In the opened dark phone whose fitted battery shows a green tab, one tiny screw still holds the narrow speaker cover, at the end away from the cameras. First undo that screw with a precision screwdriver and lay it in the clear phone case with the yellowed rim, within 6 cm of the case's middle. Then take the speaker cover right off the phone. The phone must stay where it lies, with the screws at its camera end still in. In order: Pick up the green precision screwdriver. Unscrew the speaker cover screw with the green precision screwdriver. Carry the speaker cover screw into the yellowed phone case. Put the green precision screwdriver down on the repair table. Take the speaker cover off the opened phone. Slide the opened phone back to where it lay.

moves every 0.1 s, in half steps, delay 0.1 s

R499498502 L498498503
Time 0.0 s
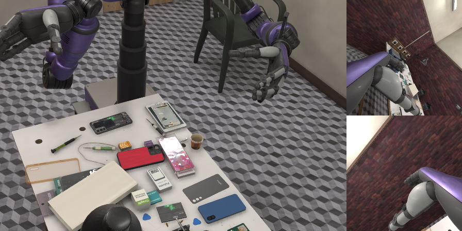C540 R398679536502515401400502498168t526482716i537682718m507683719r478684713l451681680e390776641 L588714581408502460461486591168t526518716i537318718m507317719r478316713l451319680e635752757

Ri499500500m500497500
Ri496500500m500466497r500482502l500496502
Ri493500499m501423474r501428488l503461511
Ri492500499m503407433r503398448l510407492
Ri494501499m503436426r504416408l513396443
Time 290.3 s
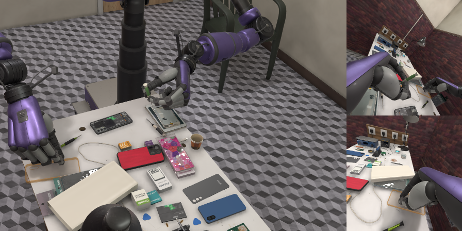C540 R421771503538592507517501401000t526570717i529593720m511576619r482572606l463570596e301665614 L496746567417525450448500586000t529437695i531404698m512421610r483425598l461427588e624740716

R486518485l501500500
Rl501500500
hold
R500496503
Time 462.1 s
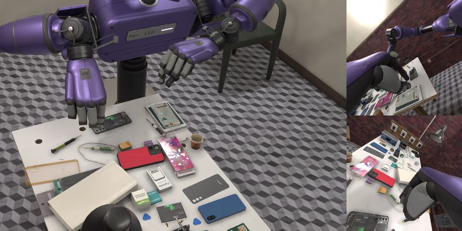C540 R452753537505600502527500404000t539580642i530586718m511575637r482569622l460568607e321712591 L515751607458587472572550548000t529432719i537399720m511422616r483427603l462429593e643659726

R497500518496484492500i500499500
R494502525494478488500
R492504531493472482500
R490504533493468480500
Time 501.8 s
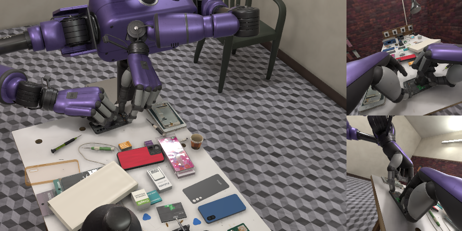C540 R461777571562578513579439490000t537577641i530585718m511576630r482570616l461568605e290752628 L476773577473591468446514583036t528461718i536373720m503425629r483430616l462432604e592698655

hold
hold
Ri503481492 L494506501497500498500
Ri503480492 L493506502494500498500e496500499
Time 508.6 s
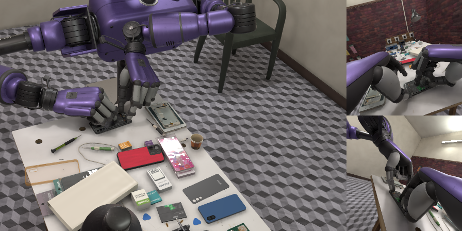C540 R461777571562577512578439490000t537577641i530586719m511576630r482570616l461568605e290753629 L475772577478589459447524581037t528462718i536373720m503425629r482430616l462432604e588695655

L502514494503500502500
L502514494503500502500
L502514494503500502500e512518497
L502514494503498502500e512518497
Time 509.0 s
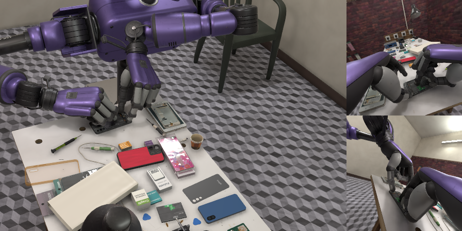C540 R461777571562577512578439490000t537577641i530586719m511576630r482570616l461568605e290753629 L476772577476590463447520582037t528462718i536373720m503425629r483430616l462432604e590696655

Le511518496
L501512496498500499500r499500500
L498512496t498501500
hold
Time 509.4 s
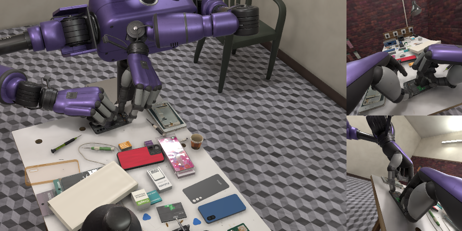C540 R461777571562577512578439490000t537577641i530586719m511576630r482570616l461568605e290752629 L476772576474590465446517583038t528463718i536373720m503425629r482430616l462432604e592696655

hold
hold
L501512496t498500500
hold
R505534504 Lr501500500
L501512496t498499500
Lt498498500
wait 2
Lt498497500
Lr499500500
hold
Lt498497500
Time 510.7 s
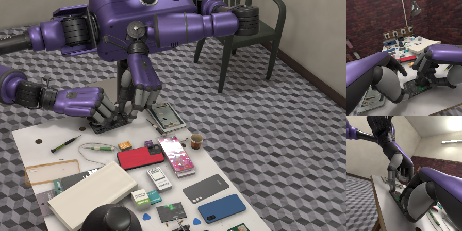C540 R461777571562577512578439490000t537577641i530587719m511576630r482570616l461568605e290753629 L476772576474590465446516583038t528463718i536373720m503425629r482430616l462432604e592697655

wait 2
R504536505 L500512493t498496500
hold
L503512492
Ri502485494 Lr501500500
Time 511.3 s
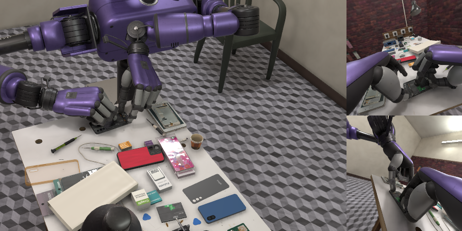C540 R461777571562577512578439490000t537577641i529588719m511576630r482570616l461568605e290753629 L476772576474590466447516583039t527464719i536373720m503425629r482430616l462432604e592697655

L503514492
L504514491t498494499
R505538506i502485494
L504514491t498493499
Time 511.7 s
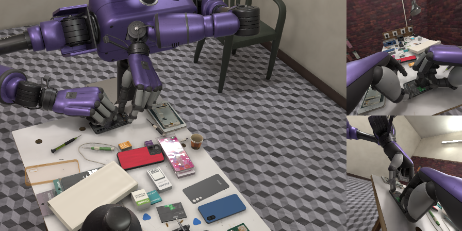C540 R461777571562577512578439490000t537577641i529588719m511576630r482570616l461568605e290753630 L476772575474590466447516583041t528466719i536373720m503425629r483430616l462432604e593697655

Ri502486495 Lt498492499
Lt498491499r499500500
hold
Ri502484494 Lt499489498
hold
Lt499488498
L503512492
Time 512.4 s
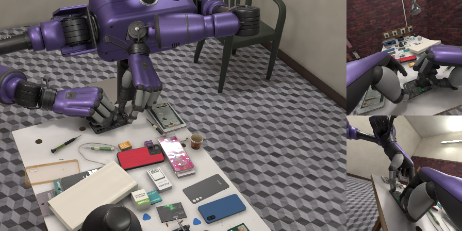C540 R460777571562577512578439490000t537577641i529589719m511576630r482570616l461568605e290753630 L476772575473590466447515583041t528466718i536373720m503425629r482430616l462432604e593697655

Lt499487499
Lr501500500
L503512492494498495500t499486498
L502512494492498494500
L502512494490498493500t499486498
L502512494489498492500t499486498
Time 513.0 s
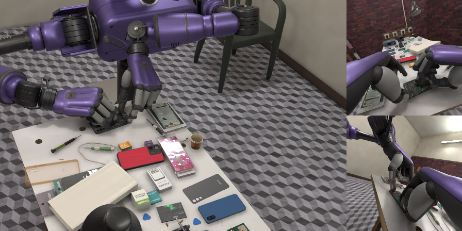C540 R460777571562577512578439490000t537577641i529589719m511576630r482570616l461568605e290753630 L476772576475590464447518583040t528465718i536373720m503425629r483430616l462432604e592696655

L502512494490498493500
L502512494490498493500t499485498r499500500
L503512492490498493500
Ri502484494 L502514491489498492500e496524489
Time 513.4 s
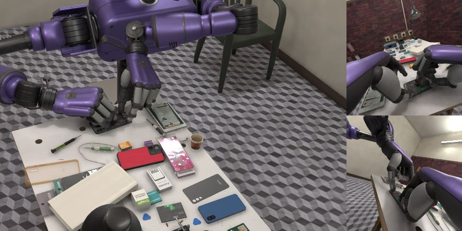C540 R460777571562577512578439490000t537577641i529589719m511576630r482570616l461568605e290753630 L476772576477589461448522582039t528464718i536373720m503425629r482430616l462432604e590695655

L502514491489498492500e495540484
L503514492490496493500e495540484
Lt498486498
hold
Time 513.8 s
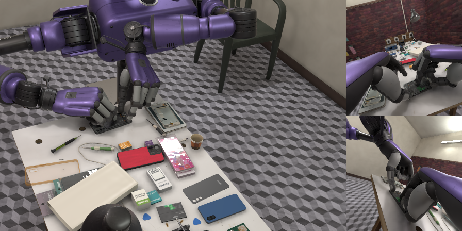C540 R460777571562577512578438490000t537577641i529589719m511576630r482570616l461568605e290753630 L475771577479588458448526581038t528463718i536373720m503425629r482430616l462432604e589699653

L504516488494498495500t498486498
Lr501500500
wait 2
L506514489491498496500
L504514491488498493500
L503514492489498492500
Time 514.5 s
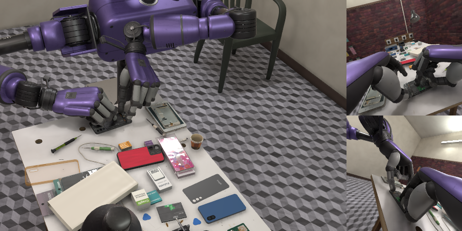C540 R460777571562577512578439490000t537577641i529589719m511576630r482570616l461568605e290753630 L475771577479588457449528581038t528463718i536373720m503425629r483430616l463432604e589699653

L503514490490496493500r499500500
hold
L504516488492498494500t499487498
hold
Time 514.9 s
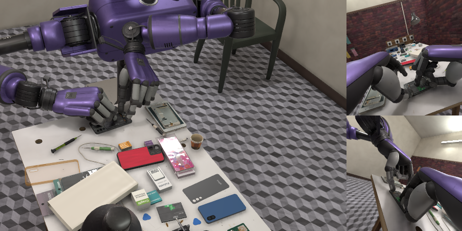C540 R460777571562577512578439490000t537577641i529589719m511576630r482570616l461568605e290753630 L475771577481587455448530580037t527463718i536373720m503425629r482430616l462432604e587699653

hold
hold
L506514489492498494500
L504514491490498493500
L503514490488496493500t499488498r501500500
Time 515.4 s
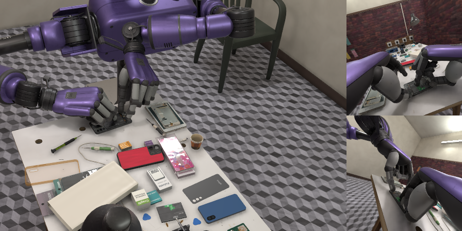C540 R460777571562577512578439490000t537577641i529589719m511576630r482570616l461568605e290753630 L475771577482587454449532580037t528462718i536373720m503425629r482430616l462432604e587698653

L503514490488496493500
Lt499488499
hold
hold
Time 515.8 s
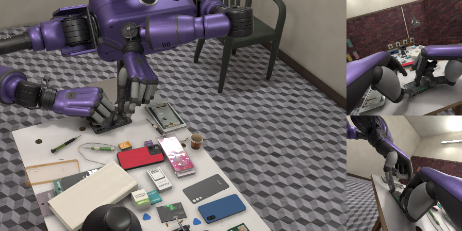C540 R460777571562577512578439490000t537577641i529589719m511576630r482570616l461568605e290753630 L475770578483586451449535579037t527462718i536373720m503425629r483430616l462432604e585698653

L505516486
Lt500489498r499500499
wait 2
L504516488492498494500e499522492
L503514490490498493500e500534487
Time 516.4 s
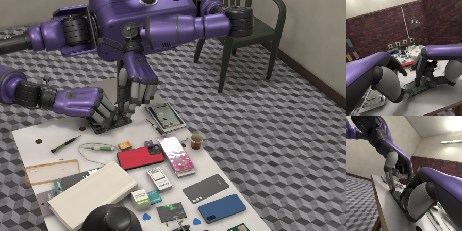C540 R460777571562577512578439490000t537577641i529589719m511576630r482570616l461568605e290753630 L475770578484586451450535579037t528463718i536373720m503425629r482430616l462432604e585698653

L502514491488498493500e498538486
Lt499489499e498532489
L503514490491496496500
L504514488t499490499r501500500
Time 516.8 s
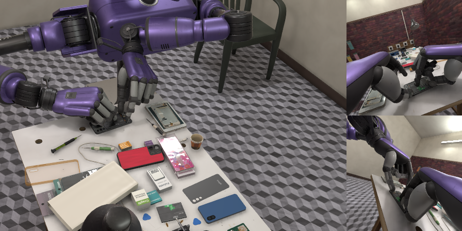C540 R460777571562577511578439490000t537577641i529589719m511576630r482570616l461568605e290754630 L475770578485585449450538578037t528462718i536373720m503425629r482430616l462432604e585702651

L504516488494498495500
hold
Lt499491498
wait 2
Lt499491499r499500500
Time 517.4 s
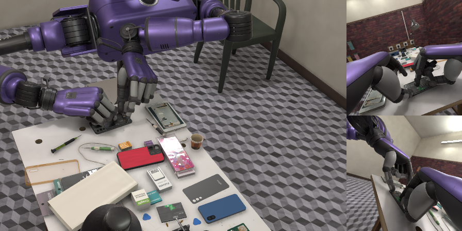C540 R460777571562577512578439490000t537577641i529589719m511576630r482570616l461568605e290754630 L475770578485585449451539578037t528462718i536373720m503425629r483430616l462432604e584702651

L504514488
L504514488491498496500
L504514488489498494500
L503516490490496493500
L503518490490496493500
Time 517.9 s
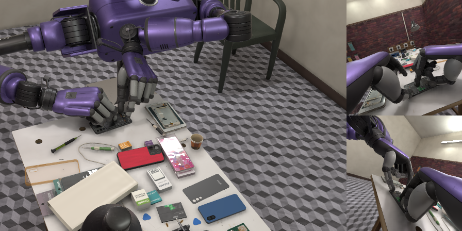C540 R460777571562577512578439490000t537577641i529589719m511576630r482570616l461568605e290754630 L474770578486584447451541577038t528463718i536373720m503425629r482430616l462432604e584702651

hold
L505518486489498494500r501500500
L504518485
Lt499491500
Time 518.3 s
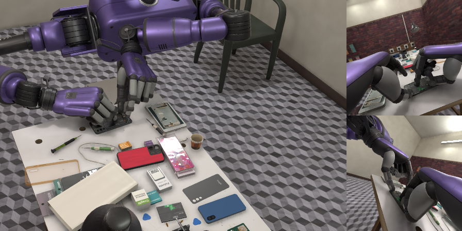C540 R460777571562577511578439490000t537577641i529589719m511576630r482570616l461568605e290754630 L474770578487583445452543576037t528462718i536373720m503425629r483430616l462432604e583701651

hold
hold
Lt500492499
Lt500493499r499500500
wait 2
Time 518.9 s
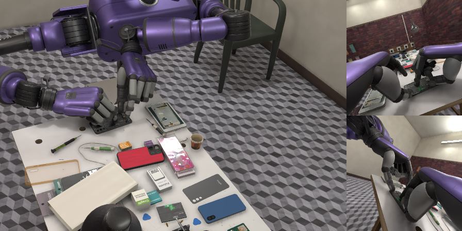C540 R460777571562577511578439490000t537577641i529589719m511576630r482570616l461568605e290754630 L474770578487583445452543576037t527462718i536373720m503425629r482430616l462432604e582701651

L505518486490496493500
L504518488488496493500t500493499
L501518488488496493500t499493499e491528488
L502518487488498493500e492538487
Lt499494499
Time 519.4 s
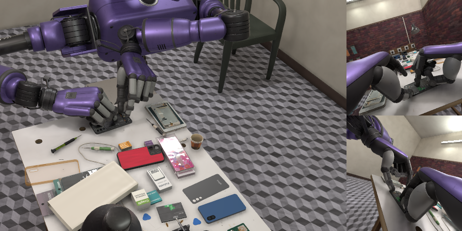C540 R460777571562577511578438490000t537577641i529589719m511576630r482570616l461568605e290753630 L474769579489582443452546575037t528462718i536373720m503425629r482430616l462432604e581702651

Lr501500500
hold
hold
hold
L504518488491496496500e494524491
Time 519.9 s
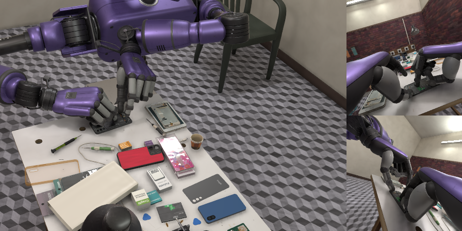C540 R460777571562577511578439490000t537577641i529589719m511576630r482570616l461568605e290754630 L474769579489581442453547575037t528462718i536373720m503425629r483430616l463432604e581704650

L503518490488496493500t499494500e494536488
L496512495488498493500t499501500r499500500e497538488
L497506500t498506501e502532491
L498508499495500496500t498507501e506524495
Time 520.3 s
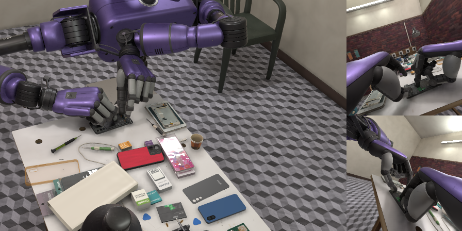C540 R460777571562577512578438490000t537577641i529589719m511576630r482570616l461568605e290754630 L474770577492578438454552572028t528454717i536373720m503425629r482430616l462432604e580708648

L498508499497500498500t497508501
Lt497509501
Lt497510501
Lt497511501
Lt497512501
Lt496513501r501500500
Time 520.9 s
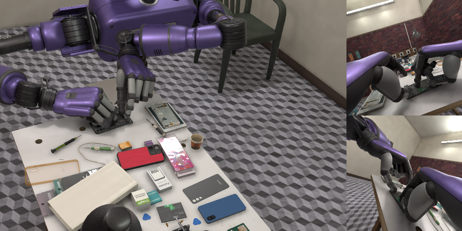C540 R460777571562577512578438490000t537577641i529589719m511576630r482570616l461568605e290753630 L475770577493577437454554570031t527457717i536373720m503425629r483430616l462432604e579709648

Lt496514501
R506536505 Lt497504502i499500500
R506532505 L498506503504500501500t499500501i499508499
R505526504 L496502505508500503500t499499501
R502520504 L496498502514498505500t499499500
R502514504 L498496499518498506500t499501500i499502500r499500500e524514501
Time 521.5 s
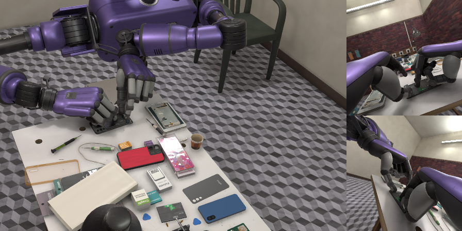C540 R460777571562577512578439490000t537577641i529589719m511576630r482570616l461568605e290753629 L474770578492579439453551572028t527455717i536376720m503425629r483430616l463432604e580710648

R500506503 L501498496520496507500t500492499i500503499m500499499r499500498l501499499e518492506
R496498502i502484494 L504500495518496506500t501479495i501516496m500499496r500500495l501499496e517472510
R494488501i502484494 L505498494519496504500t500501500i499502500m500499502r500499500l501500500e514462515
R492480497i502486494 L506502495521494506500t500503501i499496501m500499503r500500501e512464514
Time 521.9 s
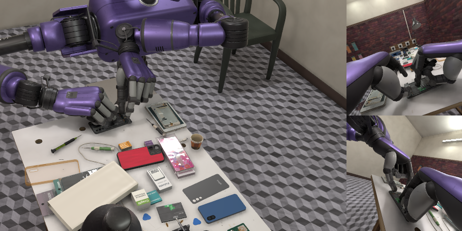C540 R460776571561579513580440490000t537577641i531580716m511576630r482570616l461568605e290753629 L474770578490587452448536577011t527441715i537385717m503424626r482430613l463431601e581704650

R485468494i502490495 L506502492521494506500t501493498i500507498m500499499r500499498l500500499e512466514
R476460495i499505503 L505502494519496504500t500505501i498502500m500499502r500500501l500500501e510470513
R468462493i497513506 L505502494519496504500t500498499i499501499m500500501r500500499l501500500e511490506
R462468494i497513506 L505502494519496504500t501488497i501512497m500500498r500500497l501499498e516510499
